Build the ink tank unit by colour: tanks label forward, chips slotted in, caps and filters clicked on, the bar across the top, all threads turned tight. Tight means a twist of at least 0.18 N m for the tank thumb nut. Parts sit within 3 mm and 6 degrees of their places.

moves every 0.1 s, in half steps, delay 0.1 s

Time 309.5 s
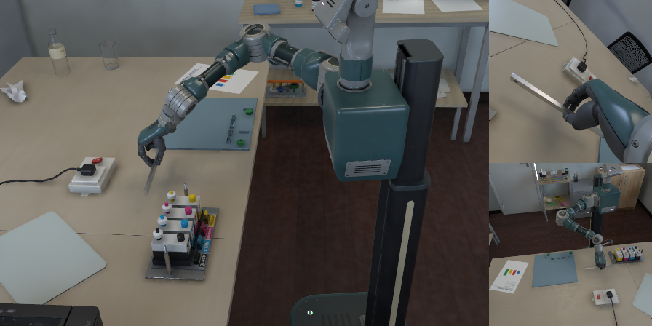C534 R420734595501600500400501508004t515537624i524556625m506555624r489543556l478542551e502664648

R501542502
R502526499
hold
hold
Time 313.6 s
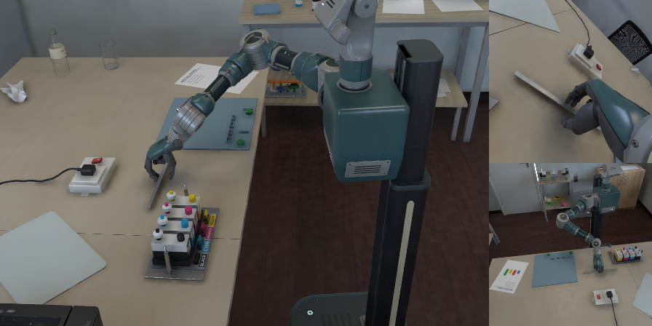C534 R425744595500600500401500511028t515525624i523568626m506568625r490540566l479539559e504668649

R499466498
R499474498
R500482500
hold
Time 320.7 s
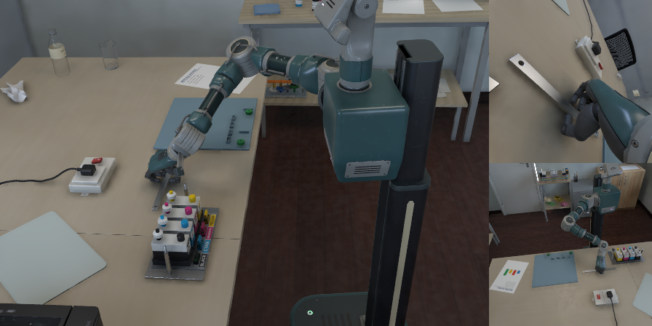C534 R426752596503595530401499511010t517529607i517565608m506543575r490540566l479539560e494670640

Rt500502500i501494500
Ri501494500
Rt500497500i501495500
Rt500500499i500498498m500500499
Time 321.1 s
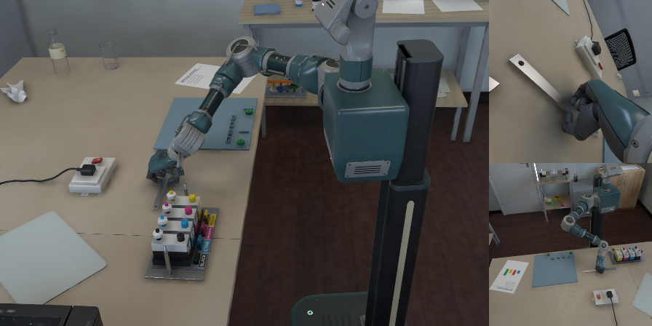C534 R426751596503595530401499511007t517530607i518560609m506543575r490540566l479539560e494670640

Rt501505497i501496496m500500497r500500497l500500498
Rt501510496i501494496l501500497
Rm500500497r500500497
R502486496t501508496i502491496m500500497r500500497l501501497
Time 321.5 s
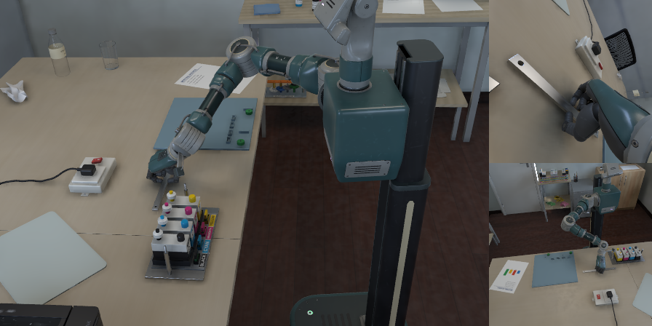C534 R426751596503595530401499511006t518531606i518560608m506544572r490540563l479539557e494670640

R502468496m500500497r500500497
R501440495m500500497r500500497l500500498e503468505
R504418491m500500497r500500497l500500498
R508402477
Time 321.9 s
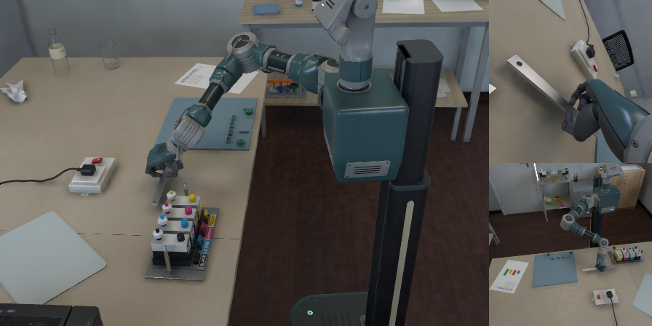C534 R426741595502595530401499511005t518532607i520560608m506544568r490540560l479540554e495664642

R511396464t500507496m500500497r500501497l500501498
R516402443
R521416424m500500497l500501498e470462464
R524438405m500501498r499501499e459464448
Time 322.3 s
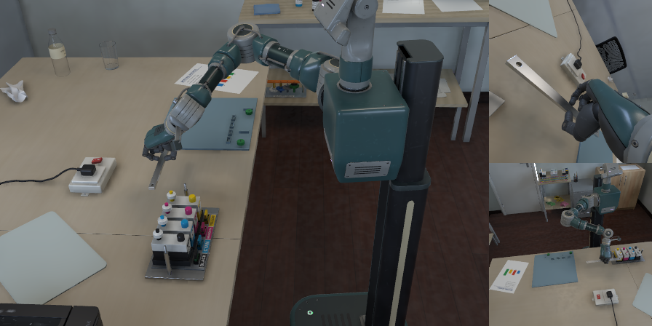C534 R428723586502595530401499511005t518532607i520560608m506544565r490541557l479541552e494659640

R528456396e452472433
R530476391
R531484388m500501499r500502499l500501500
R532494387
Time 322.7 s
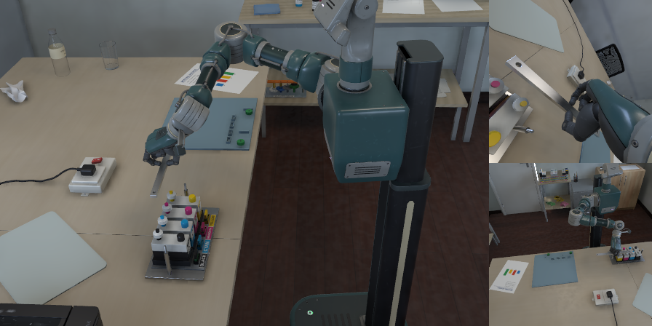C534 R434715564502595530401499511005t518532607i520560608m506545563r490542556l478541551e484653627

R532498387e455498401
R530500391e462498402
R530502395e470502402
R526510409
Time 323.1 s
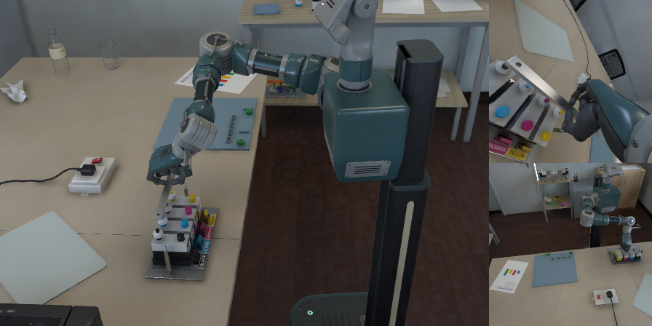C534 R440715541502595530401499511006t518532607i520560608m506545562r490543556l478542551e475652608

R520516426
R514524455
R508528482
R502520496
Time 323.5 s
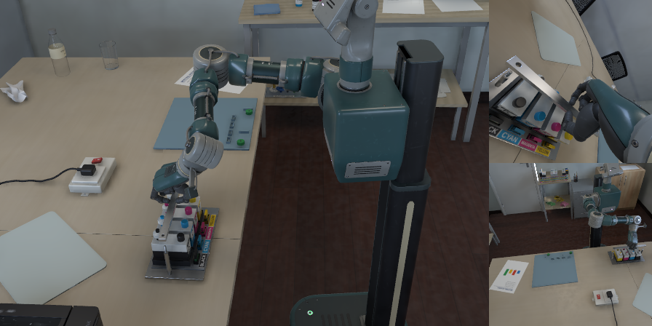C534 R443719528503595530401499511006t518532607i520560608m506545562r490543556l478542551e471655593

R502508499500500500500
R502500499
hold
hold
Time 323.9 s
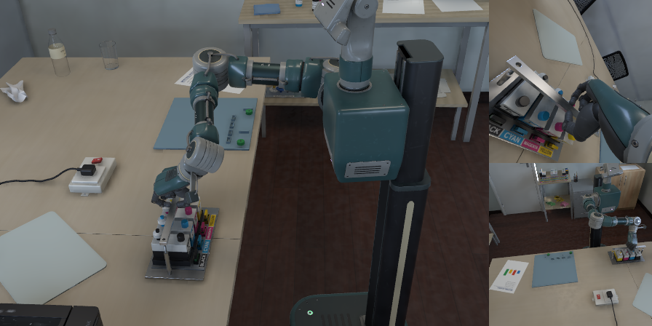C534 R443721528503595530401499511006t518532607i520560608m506545562r490543556l478542551e471657592

R502502499
R502506499498500501500
R503510498496502500500
R503510498
R503510498498502501500
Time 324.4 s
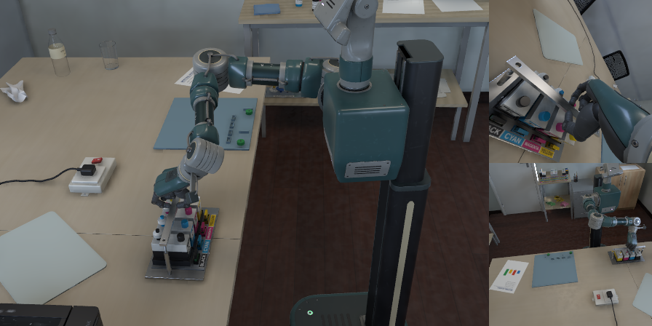C534 R443722528503596529401499512006t518532607i520560608m506545562r490543556l478542551e471658593

R502510499498502501500
R502508499498500501500
R502506499
R503506498
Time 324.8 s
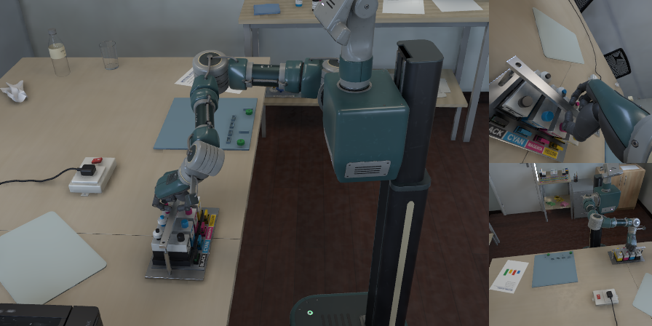C534 R443724528503596527401499513006t518532607i520560608m506545562r490543556l478542551e471659593

R503508498
hold
hold
hold
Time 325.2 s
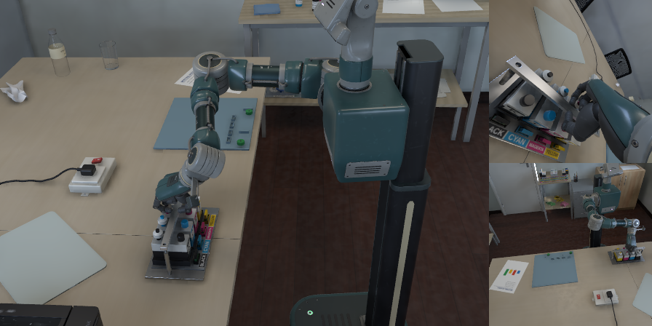C534 R444726528503596527401499513006t518532607i520560608m506545562r490543556l478542551e471660593

R501500497
R501506497
R502510499e500498500
R502510499498500501500
R502508499
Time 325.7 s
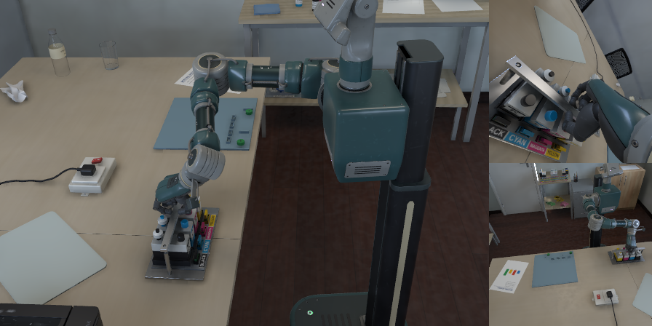C534 R443728528502596527401499512006t518532607i520560608m506545562r490543556l478542551e471660593

R502510499
R501510497
R502508496499500498500
R502508496
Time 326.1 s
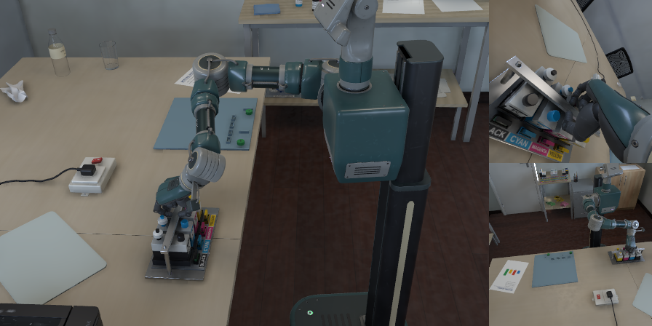C534 R443730528502596526401499512006t518532607i520560608m506545562r490543556l478542551e471662593

R502506499
hold
hold
R502502499t501504498i500495498
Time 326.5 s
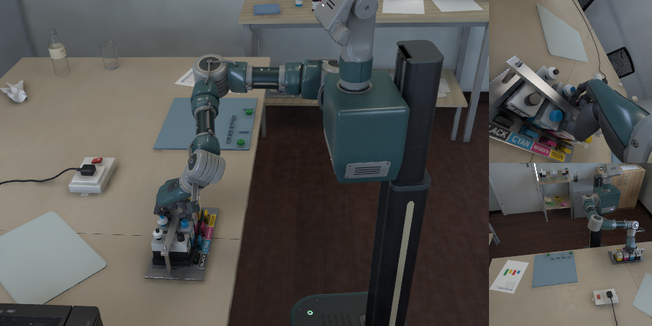C534 R443731528503597526401500513006t518532607i520560608m506545562r490543556l478542551e471662593

Rt500501500i500499500
Rt500499500i500501500
Rt500498500i500502500
Rt500497500i500502500
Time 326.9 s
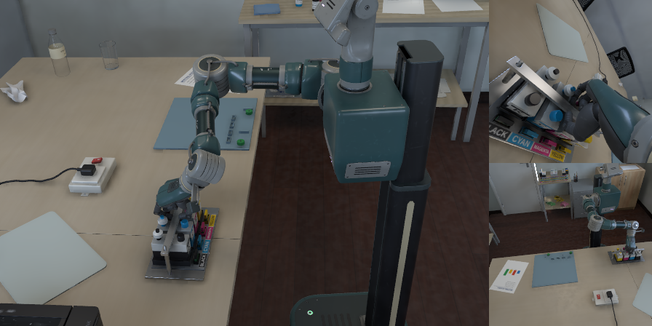C534 R443731528503597526401500512007t518531607i519561608m506545562r490543556l478542551e471663593

Rt500497500i500503500
Rt499495500i499505500m500499504r500499502l500499501
Rt499498500m500498507r500498506l501498505
Ri498503500m500498507r500499504l500499503
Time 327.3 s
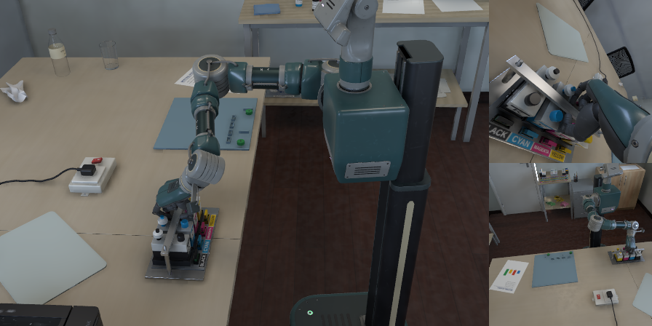C534 R443731528503597526401500513014t518526607i519566608m506545565r490542557l478542552e471663593

Rm500499507r500497504l501498505
R502486499i499500499m500500505r500498504l500500503
R502462499l500500502
R501444497l500500502
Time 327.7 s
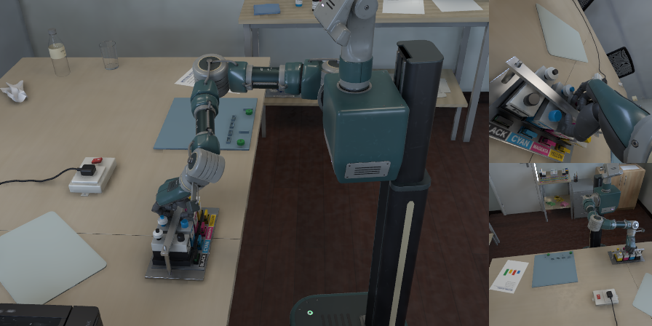C534 R443729528503597526401500513013t517527607i517567608m506543573r490539563l478540557e471662593

R501444497m500500501r500500502
R502458499
R502478499r500501501
Rr500501501l501499501
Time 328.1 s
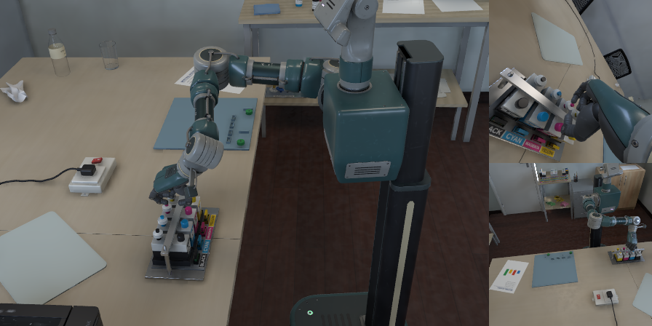C534 R443719528503597526401500512013t517527607i517567607m506543574r490539565l478540559e471657594

hold
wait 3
Rt500498503i499503505
Rt501489512i498514514
Rt502474517i498528517
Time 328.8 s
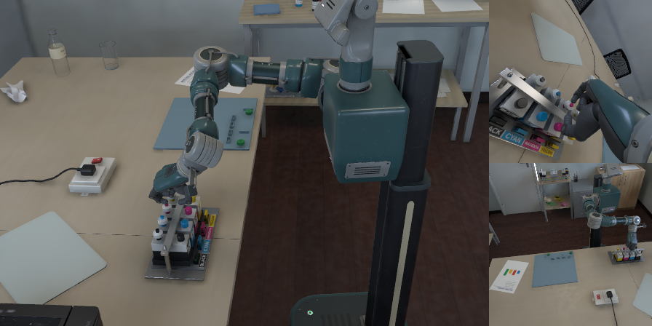C534 R443719528503597526401500513020t518523612i516572615m506543574r490540566l479539560e471657594

Rt500467512i499531509
Rt498475504i501519502
Rt497487499i501510498
Rt497494499i500504499
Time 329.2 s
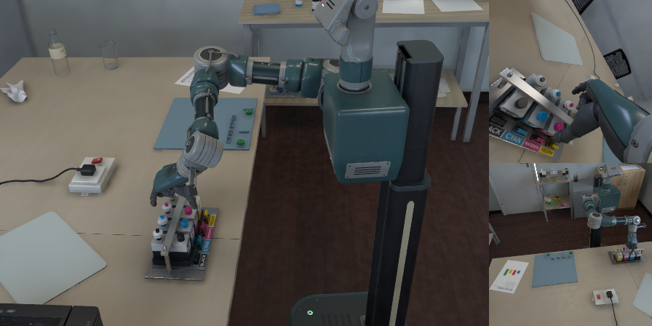C534 R443719528503597526401500513066t517492624i515602624m506543574r490540566l479539560e471657594

hold
hold
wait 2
R502478508t500508502i500490502e503482510
R503460521498498501500t500514502i500485502
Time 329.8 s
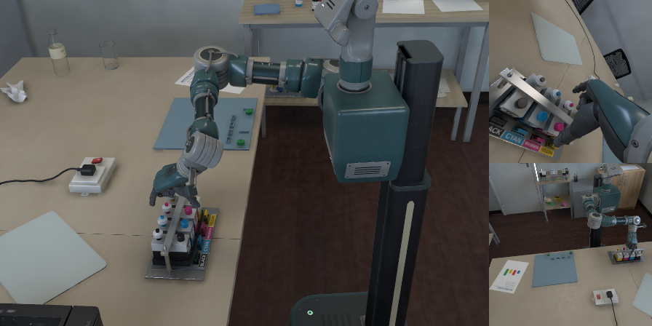C534 R443718528503597526401500512069t515489623i515603624m506543574r490540566l479539560e472656595

R505464562496492500500t500515501i500484501
R511482600496486500500t500511500i500488500
R514490626493484500500t500509499i500488500e555496646
R520496627493484500500t500511500i500487500e573500647
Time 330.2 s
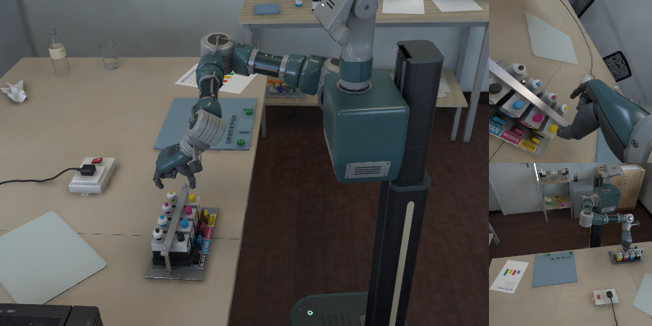C534 R444713543501597523400500506045t515505625i515586625m506543574r490540566l479539560e475653609

R525500624493484500500t500512500i500488500e590506646
R528500622493484500500t500511500i500495500e607514635
R532498620493484500500t500499500e625520631
R536500620493484500500t501504499i501493499m500500499r500500499l500500499e643522617
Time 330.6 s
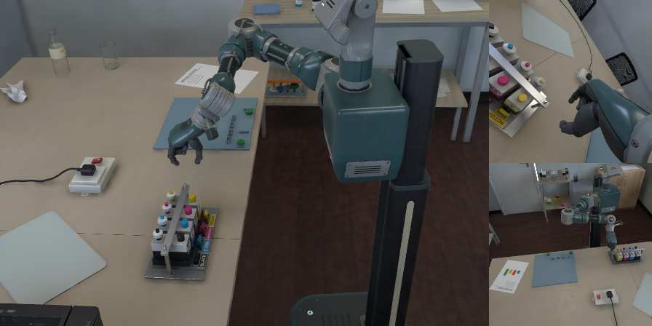C534 R449713570499598518400500494026t515518624i515574625m506543574r490540566l479539560e494654640

R541500620493484500500t500502500i500498500m500501500r499500500l500501500
R542500619492484498500t500505500r499500500
R547500618492484498500i500499500r500501500
R550504616493484500500t501508499i501492499m500500498r500500498l500500498
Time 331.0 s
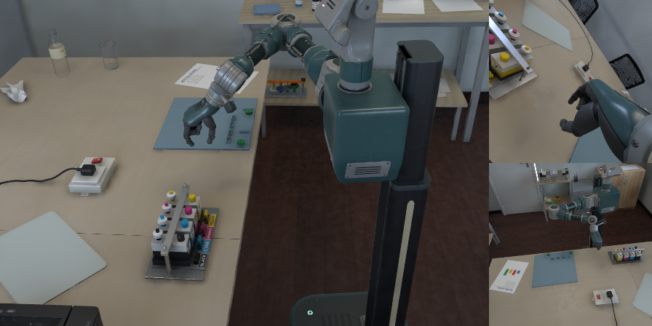C534 R458713596498599512402500482023t515520624i515572625m506544574r489540566l479540560e526660661

R556510613495486499500t500501500i500501500m500499500r501500500l500499500
R559516611495486499500m500500501
R561522608494484497500r500500501
R562530605495484499500
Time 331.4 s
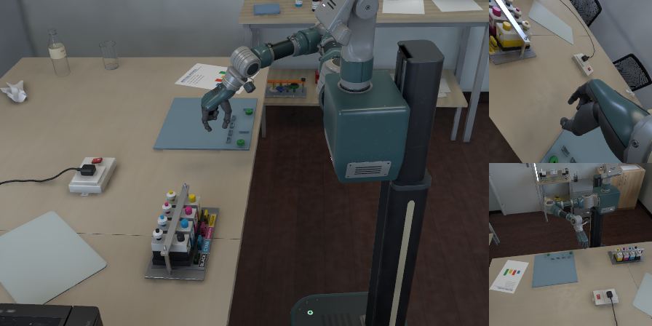C534 R470716620498600506404500471020t515522624i516571625m507544574r490540566l478539560e561667666

R561546594495486499500e602520474
R555560579496488498500e574516476
R540574558497490499500e546510483
R529582539499494498500e523502492
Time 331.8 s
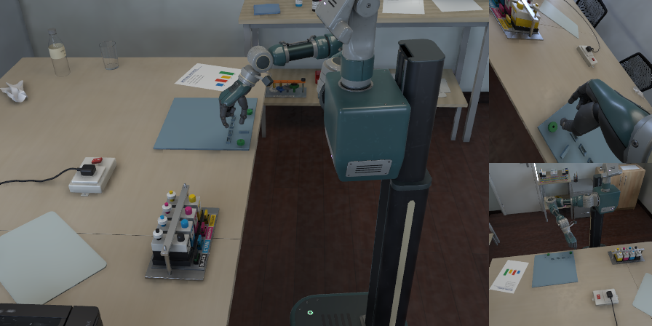C534 R483729640500600501408500461021t515521624i516572625m506544574r490540566l478539560e585672661

R515568519e503502498
R508548507502498499500
R502524499
R501508497
